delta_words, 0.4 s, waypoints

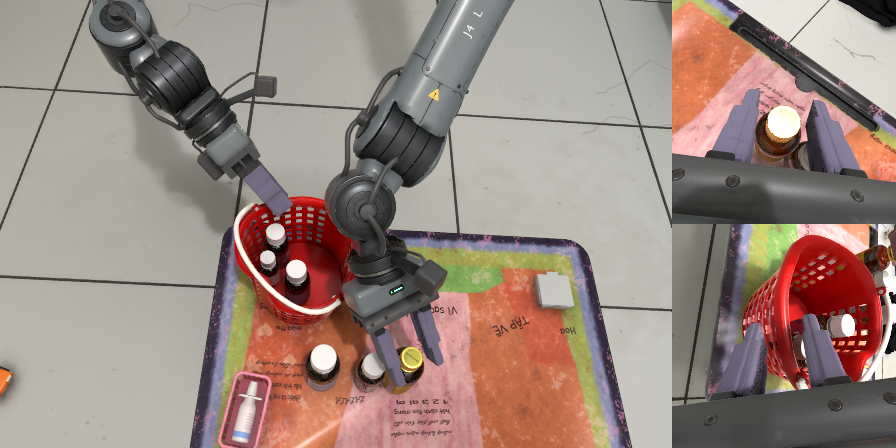R -50 608 361, 62 66 -43, 21 -67 -71, 34. L 126 603 135, 36 63 -68, -88 0 -47, 43. Camera 982, 5 88 47, 100 -5 0

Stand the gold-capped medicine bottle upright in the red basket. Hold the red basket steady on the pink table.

R near 1 tipaway 0 close 28 L right 0 close 22
